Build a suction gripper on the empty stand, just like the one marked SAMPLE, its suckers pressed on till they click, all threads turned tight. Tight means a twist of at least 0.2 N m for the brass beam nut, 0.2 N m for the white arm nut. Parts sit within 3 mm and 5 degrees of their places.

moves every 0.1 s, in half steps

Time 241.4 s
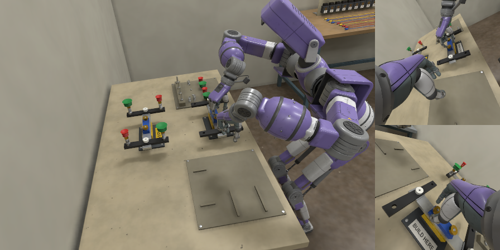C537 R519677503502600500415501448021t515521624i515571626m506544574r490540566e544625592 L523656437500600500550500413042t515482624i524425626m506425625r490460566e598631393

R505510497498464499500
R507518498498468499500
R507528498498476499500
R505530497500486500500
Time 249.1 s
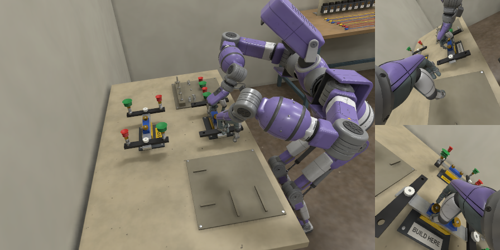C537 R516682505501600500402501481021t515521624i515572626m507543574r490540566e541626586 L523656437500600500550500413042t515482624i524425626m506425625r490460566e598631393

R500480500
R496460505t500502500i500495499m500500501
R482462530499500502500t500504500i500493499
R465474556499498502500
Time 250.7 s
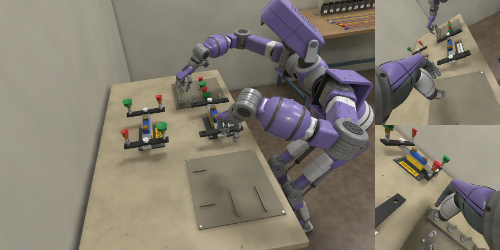C537 R476678568495600498404494471003t515533623i516560624m506544573r490540565e563634619 L523656438500600500550500413042t515482624i524425626m506425625r490460566e598632393

R459514562501496503500
R475520538t500497501
R489514520499500502500
hold
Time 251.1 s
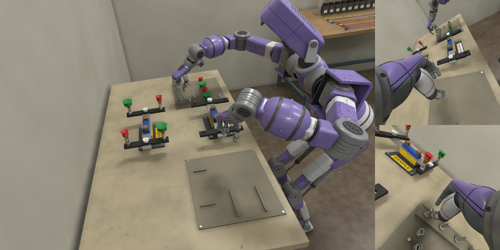C537 R471681575494600498405494470010t515529624i515564625m506544574r490540566e563636620 L523656437500600500550500413042t515482624i524425626m506425625r490460566e598632393

hold
hold
R499516497
R497534495e500504500
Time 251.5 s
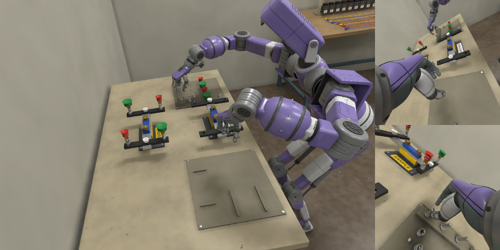C537 R471684575494600498405493470010t515529625i515564625m506544574r490540566e563637620 L523656437500600500550500413042t515482624i524425626m506425625r490460566e598631393

R499544497502500501500e500506500
R501540498
R500534500
R500524500
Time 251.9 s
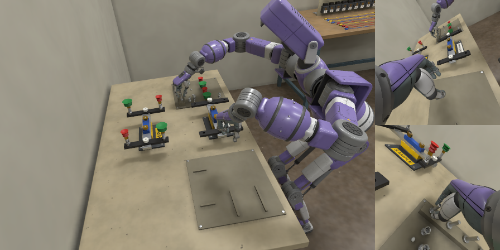C537 R471692574493600499405493470010t515529625i515564625m506544574r490540566e562639619 L523656437500600500550500413042t515482624i524425626m506425625r490460566e598632393

R500512500
hold
hold
R500500500t500506500i500497501
hold
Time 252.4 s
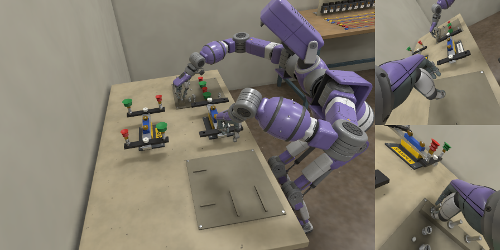C537 R471693574493600499405493470008t515531625i515563626m506544574r490540566e562639619 L523656437500600500550500413042t515482624i524425626m506425625r490460566e598632393

Rt500506500i500496500
Rt500505500i501494500
Rt500505500i501494500
Rt500505500i501495500
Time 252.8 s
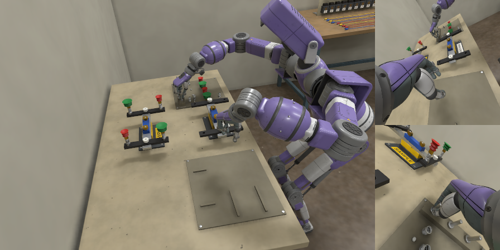C537 R471693574493600499405493470000t515536625i516558626m506544574r490540566e562639619 L523656437500600500550500413042t515482624i524425626m506425625r490460566e598632393

Rt500503499i500497499
Rt501507497i501493497m500500498r500500498
Rt501508497i501492497m500500497r500500497
Rt501509497i502491497
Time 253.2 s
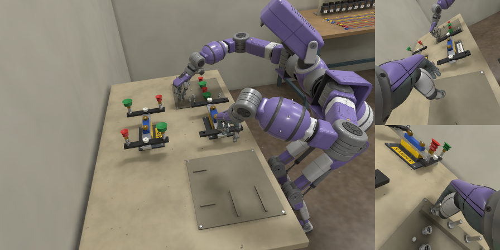C537 R471693574494600499405493470000t515537624i516557626m506544572r490540564e562639619 L523656437500600500550500413042t515482624i524425626m506425625r490460566e598632393

Rm500500497r500500497
Rm500500497r500500497
Rm500500497
R500490500m500500497r500500497
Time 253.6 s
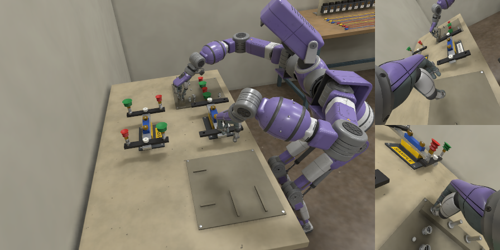C537 R471693574494600499405493470000t515537624i517557626m506544569r490540561e562639619 L523656437500600500550500413042t515482624i524425626m506425625r490460566e598632393

R500470500
R504454489m500500497r500501497
R509448467
R517450442
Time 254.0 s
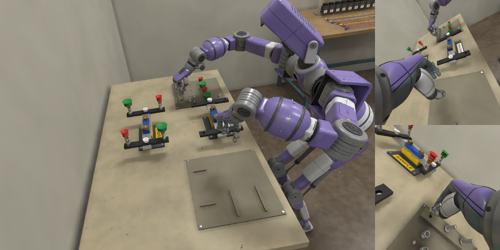C537 R472683570493600498405493470000t515537624i517557626m506544566r490541558e562637619 L523656438500600500550500413042t515482624i524425626m506425625r490460566e598632393

R524456420
R528462408e477476474
R529466404e473474468
R529470404e470476463
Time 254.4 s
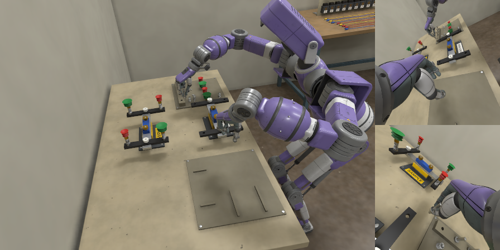C537 R478675550493600499405493470000t515537624i517557626m506544565r490541558e557632614 L523656437500600499550500413042t515482624i524425626m506425625r490460566e597632393

R529478404e471478461
R529488404e468484456
R530494401e466482449
R531498399
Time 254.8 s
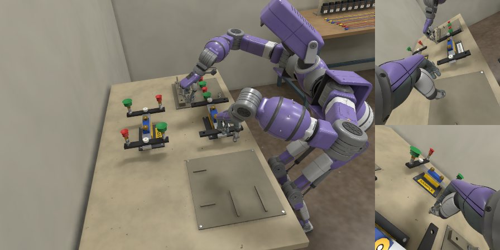C537 R484672529493600499405493470000t515537624i517557626m506544565r490541558e550628604 L523656438500600499550500413042t515482624i524425626m506425625r490460566e597632393

R530500401
R530500401
R530498401e469488427
R530498401e473486422
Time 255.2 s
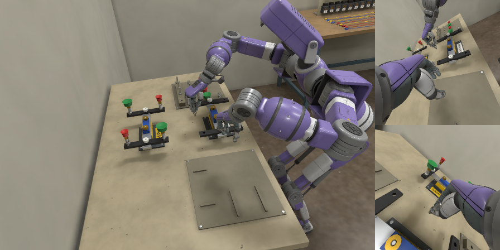C537 R491672507494600499405493470000t515537624i517557626m506544565r490541558e543626590 L523656438500600499550500413042t515482624i524425626m506425625r490460566e598632393

R530498401e477486417
R530500402e482490420
R530500402e486492415
R524504420e491496425
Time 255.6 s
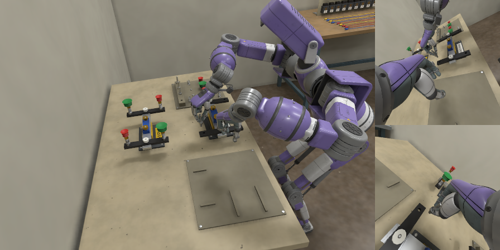C537 R497672486494600499405494470000t515537624i517557626m506544565r490541558e538623571 L523656437500600499550500413042t515482624i524425626m506425625r490460566e597632393

R515510446t502509498i500492498m500500499r500501499
R509512473
R503508490
R501502498
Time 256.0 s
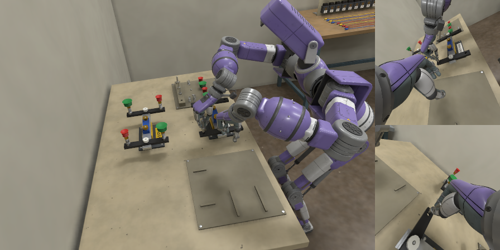C537 R499674481494600499405493470000t516537625i516557626m506544565r490542557e537624564 L523656438500600499550500413042t515482624i524425626m506425625r490460566e597632393

hold
hold
R501500503
R503502503499500502500
R503504503
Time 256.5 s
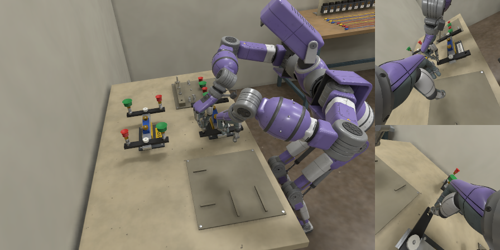C537 R499674481493600498405493470000t516537625i516558626m506544565r490542557e537624564 L523656437500600500550500413042t515482624i524425626m506425625r490460566e598632393

R501506503
R499508502
R500506500
R500506500
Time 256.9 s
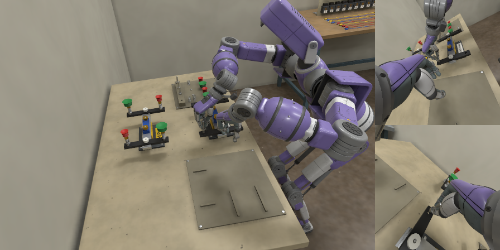C537 R499676481493600498405492470000t516537625i516558626m506544565r490542557e537625565 L523656437500600500550500413042t515482624i524425626m506425625r490460566e598632393

R500506500
R500506500t500508498i502491497
R500508500
R500512500
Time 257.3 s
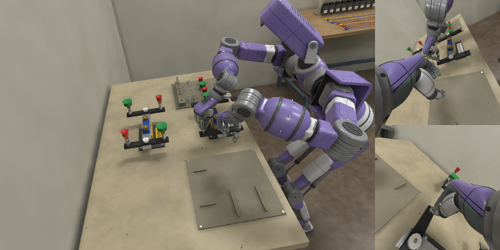C537 R499677481493600498405492470000t516537625i516557626m506544565r490542557e537626565 L523656437500600500550500413042t515482624i524425626m506425625r490460566e598632393

R502512501
R502512501
R500510500
hold
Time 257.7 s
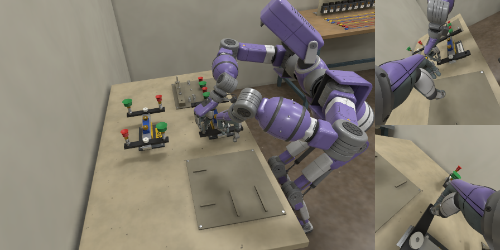C537 R499680481493600498405493470000t516537625i517557626m506544565r490542557e537627565 L523656437500600500550500413042t515482624i524425626m506425625r490460566e598632393

R501502498
hold
R500500500
Rt500507498i500493498
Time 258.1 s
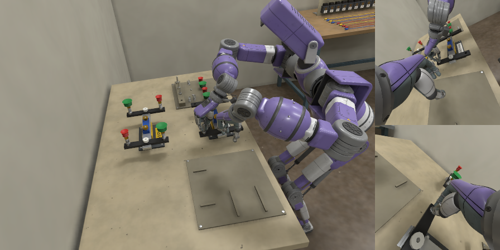C537 R499680481493600498405492470000t516537625i517557626m506544565r490542557e537627565 L523656437500600500550500413042t515482624i524425626m506425625r490460566e598632393

Rt500503499i500497499
Rt500499500i500501500
hold
Rt500498500i500502500
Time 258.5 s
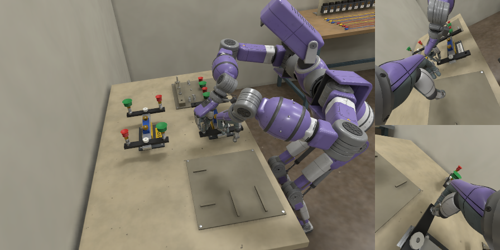C537 R499680481493600498405492470001t515535625i516559626m506544565r490542557e537627565 L523656437500600500550500413042t515482624i524425626m506425625r490460566e598632393

Rt500498500i500502500
Rt500494500i500505500m500500501r500500501
Rt500493499i499507499m500499505r500499505
Ri499505499m500500504r500498506
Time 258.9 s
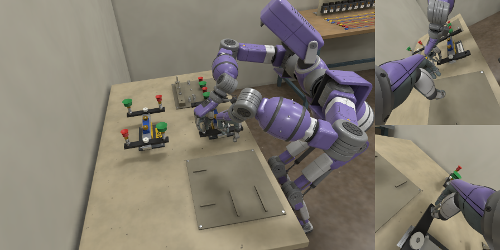C537 R499680481493600498405492470009t515530625i516564626m506543567r490542560e537627565 L523656437500600500550500413042t515482624i524425626m506425625r490460566e598632393

Rt500498499m500500503r500498506
Rm500500502r500499504
Rm500500502r500500503
Rm500500502
Ri500499500m500500502
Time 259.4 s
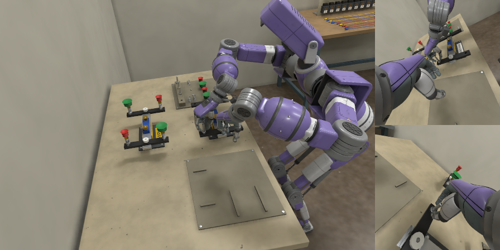C537 R499680481493600498405492470011t515529624i516565625m507543571r490540565e537627565 L523656437500600500550500413042t515482624i524425626m506425625r490460566e598632393

Rm500500502r500500501
R500498500m500500502
R500482500m500500502
R500462500m500500502
R500448500e508468502
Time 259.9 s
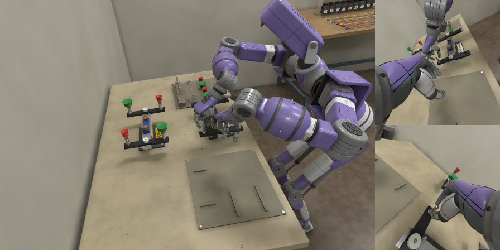C537 R499675481493600498405492470010t515529624i516565625m507543573r490540566e537625565 L523656437500600500550500413042t515482624i524425626m506425625r490460566e598632393

R498448506e509466505
R491458533
R481478565
R473496590
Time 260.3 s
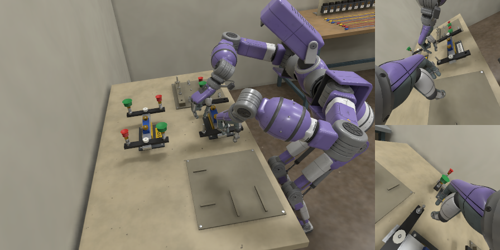C537 R497668491492600498405492470010t515529624i516565625m507543574r490540566e539621571 L523656437500600500550500413042t515482624i524425626m506425625r490460566e598632393

R472508598e516510587
R473512601e521514589
R473510601e525516584
R471512602e530516581
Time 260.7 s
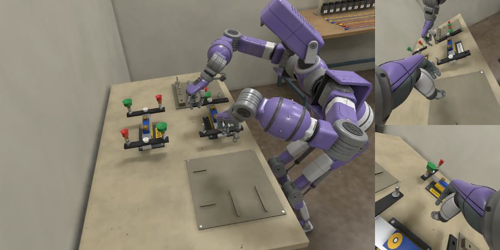C537 R491670513492600498405492470010t515529624i516565625m507543574r490540566e543624590 L523656437500600500550500413042t515482624i524425626m506425625r490460566e598632393

R472510600e533516574
R471510602e536518571
R472510600e538518565
R472512600e538520559
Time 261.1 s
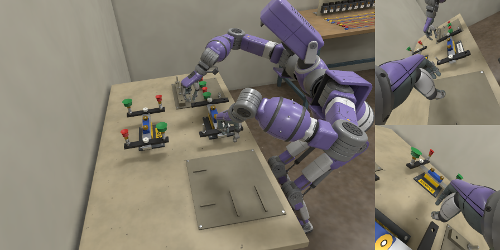C537 R485672534493600498405492470010t515529624i516565625m507543574r490540566e551628606 L523656437500600500550500413042t515482624i524425626m506425625r490460566e598632393

R472512600e538516552
R471510602
R472510600
R471512602498500499500
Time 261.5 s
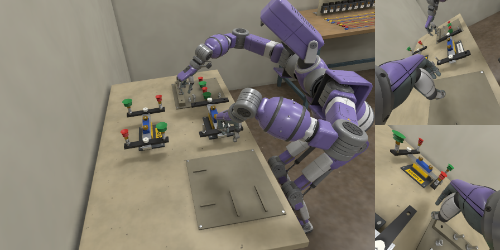C537 R479674556493600498405493470010t515529624i516565625m507543574r490540566e559632616 L523656437500600500550500413042t515482624i524425626m506425625r490460566e598632393

R471512602
R471510602500500500500
R472510598e520506517 Le500502500
R472510598e515504513
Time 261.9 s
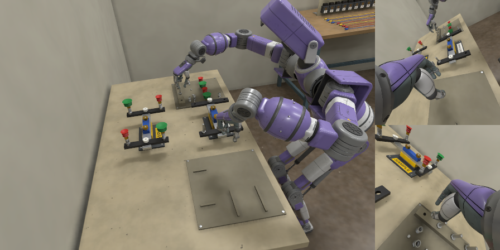C537 R473677579493600497405493469010t515529624i516565625m507543574r490540566e565635621 L523656437500600500550500413042t515482624i524425626m506425625r490460566e598632393

R473510594e510508509
R481516572e504508506
R488520542
R494516519
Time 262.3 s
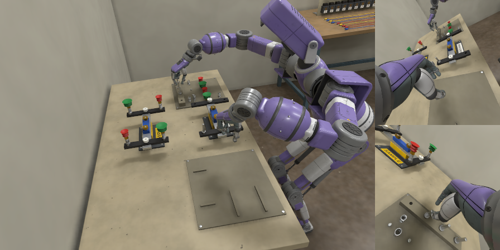C537 R469680592493600497405493469010t515529624i516565625m507543574r490540566e566637623 L523656438500600500550500413042t515482624i524425626m506425625r490460566e597632393

hold
R500500500
hold
R500502500
R499516497
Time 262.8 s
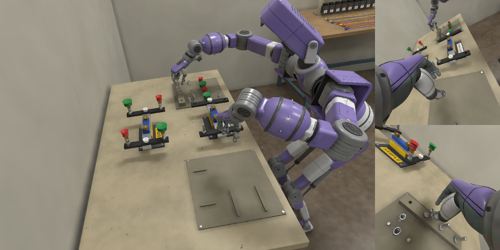C537 R469681592493600498405492470010t515529624i516565625m507543574r490540566e566637623 L523656437500600500550500413042t515482624i524425626m506425625r490460566e597632393

R499532497501500498500
R499542497
R500542500
R500536500
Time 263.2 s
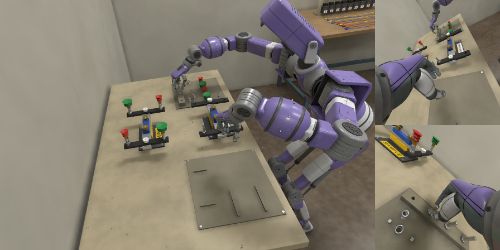C537 R469690592494600498405494469010t515529624i516565625m507543574r490540566e565640622 L523656437500600500550500413042t515482624i524425626m506425625r490460566e597632393

R500528500
R500516500
hold
hold
Rt500504500i500496500
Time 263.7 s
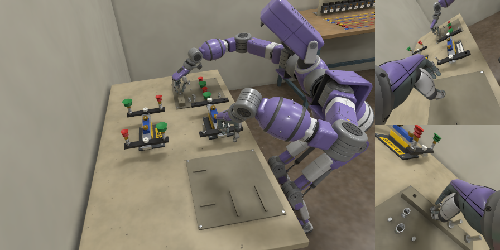C537 R469693592494600498405493469010t515529624i516565625m507543574r490540566e565641622 L523656437500600500550500413042t515482624i524425626m506425625r490460566e597632393

hold
Rt500504500i500496500
Rt499504500i500496500
Ri500496500
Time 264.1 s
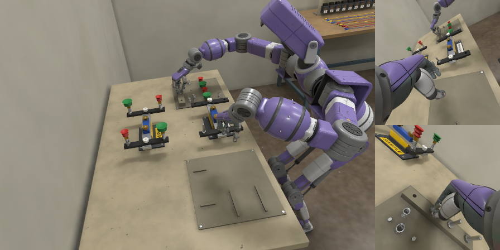C537 R469693592494600498405493469003t515534624i516560625m507543574r490540566e565641622 L523656437500600500550500413042t515482624i524425626m506425625r490460566e597632393

Rt500503500i501495500
Rt500504500i500495500
Rt500504500i500499500
Rt500503499i500496499r500500499
Rt501506498i501493497m500500497r500500497
hold
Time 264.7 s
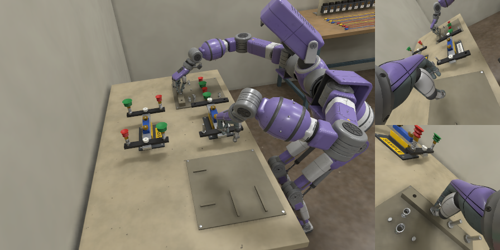C537 R469692592494600498405493469000t515536624i516557625m507543573r490540564e565641622 L523656437500600500550500413042t515482624i524425626m506425625r490460566e597632393

Rt501508498i502491497m500500497r500500497
Ri501492498m500500497r500500497
Rm500500497
Rm500500497r500500497
R501492498
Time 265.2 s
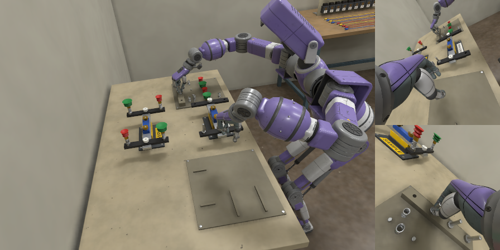C537 R469692592494600498405493470000t515536624i516556626m507544568r490540561e565641622 L523656437500600500550500413042t515482624i524425626m506425625r490460566e597632393

R500472500m500500497r500501497
R508454490
R521448467
R537454445m500501498r500501499
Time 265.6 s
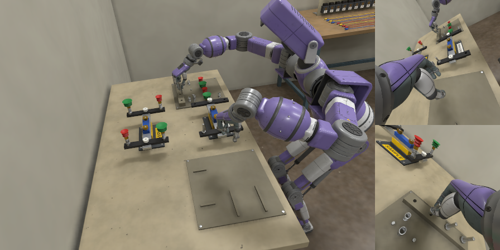C537 R471684589494600498405493469000t515536625i516556626m507544566r490541558e567639623 L523656438500600500550500413042t515482624i524425626m506425625r490460566e597632393

R550464426e513480511
R556472417e513480504
R558474414
R560476412501500498500
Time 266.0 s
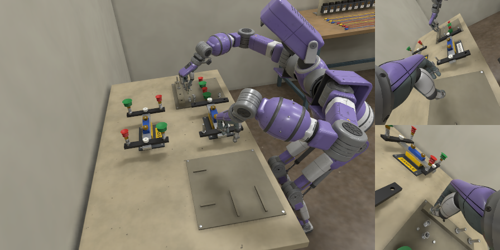C537 R482678571493600498405493470000t515536625i516556626m507545564r490542557e569635624 L523656437500600500550500413042t515482624i524425626m506425625r490460566e597632393

R558472412
R558476414
R558476414e479480481
R558478414e475474475
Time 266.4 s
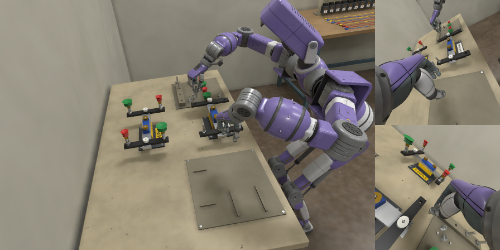C537 R495672552493600498405493470000t515536625i516556626m507545564r490542557e566632622 L523656437500600500550500413042t515482624i524425626m506425625r490460566e597632393

R558478412e467476466
R558480412499500497500e464474461
R560480412e461470452
R560484412e460468447
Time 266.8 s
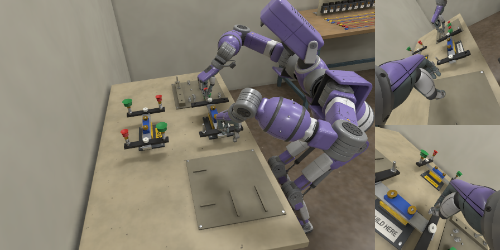C537 R508668533494600498405494470000t515536625i516556626m507545564r490542557e558626614 L523656437500600499550500413042t515482624i524425626m506425625r490460566e597632393

R561492410e456472435
R560498408e455472426
R559504410501500498500e457472421
R561508410e458478410
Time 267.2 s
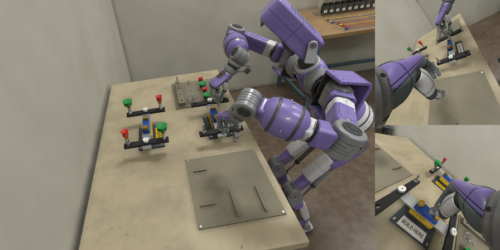C537 R521667513495600498405494470000t515536625i516556626m507545564r490542557e549620598 L523656438500600499550500413042t515482624i524425626m506425625r490460566e597632393

R560512412e463480406
R558516414e469482402
R557518416499498497500e476490400
R549520428e485492411
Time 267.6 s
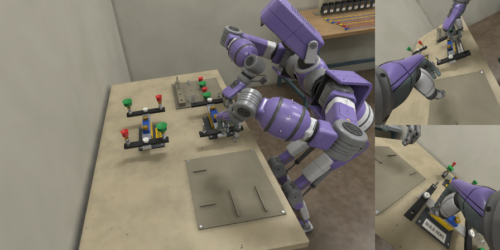C537 R533670494495600498405495470000t515536625i516556626m507545564r490542557e541616576 L523656437500600499550500413042t515482624i524425626m506425625r490460566e597632393

R535522450e490502434
R519518473
R508510488
hold
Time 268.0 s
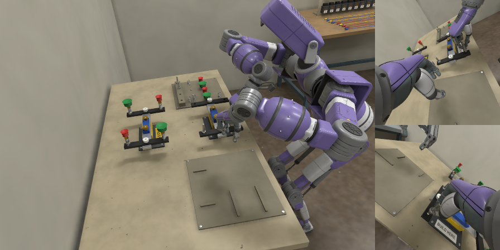C537 R539674487496600498405495469000t515536625i516556626m507545564r490542557e540617567 L523656437500600499550500413042t515482624i524425626m506425625r490460566e597632393

hold
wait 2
R499502502501500503500
R499504502501500504500
R499506502
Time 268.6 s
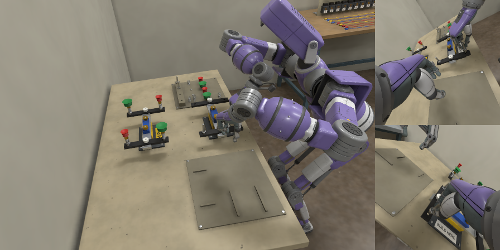C537 R538674487494600498405494469000t515536625i516556626m507545564r490542557e540617566 L523656437500600500550500413042t515482624i524425626m506425625r490460566e597632393

R500508500499500502500
R500508500
R500506500
R500506500
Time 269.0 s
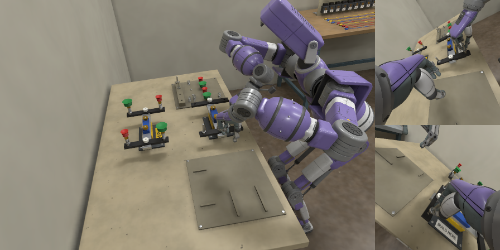C537 R538676487493600498405493469000t515536625i516556626m507545564r490542557e539618566 L523656437500600500550500413042t515482624i524425626m506425625r490460566e597632393

R500506500
R500506500
R500508500
R500510500
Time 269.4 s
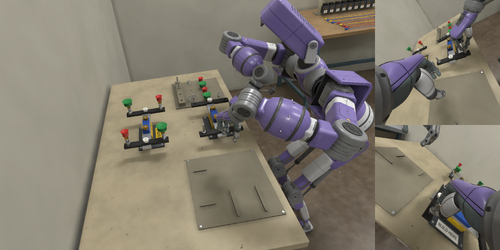C537 R538677487493600498405493469000t515536625i516556626m507545564r490542557e539619566 L523656437500600500550500413042t515482624i524425626m506425625r490460566e597632393

R500512500
R500512500
R500512500
hold
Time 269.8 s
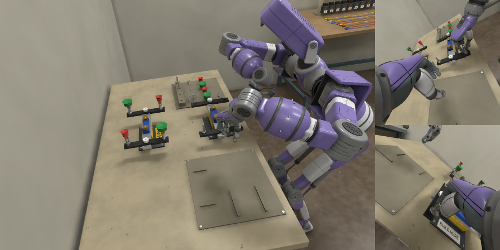C537 R538680487493600498405493469000t515536625i516556626m507545564r490542557e539620566 L523656437500600500550500413042t515482624i524425626m506425625r490460566e597632393

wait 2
Rt501505499i501495499
Rt500501500i500499500
Rt500499500i500501500
R500502500t500498500i500501500
Rt500498500i500502500
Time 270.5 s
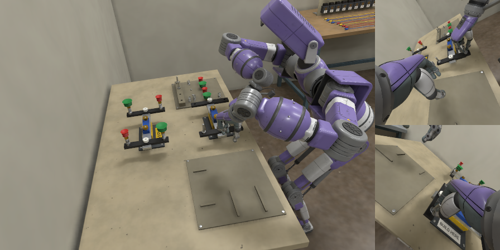C537 R538680487493600498405493469002t515534625i516558626m507545564r490542557e539620566 L523656437500600500550500413042t515482624i524425626m506425625r490460566e597632393

Rt500497500i499503500
Rt500494499i499508499m500500502r500499503
Rt500495499i499507499m500501504r500499505
Rt500497500m500499507r500498506
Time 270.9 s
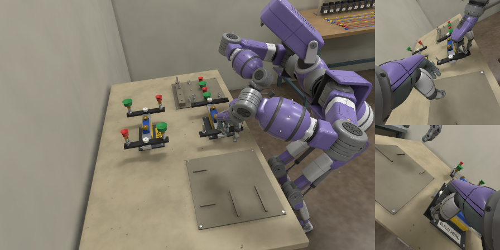C537 R538680487493600498405493469011t515529624i515564625m507545567r490541561e538620566 L523656437500600500550500413042t515482624i524425626m506425625r490460566e597632393

Ri500501500m499500504r500499505
Rr500499504
Rm500500502
Rm500500502
Rm500500502
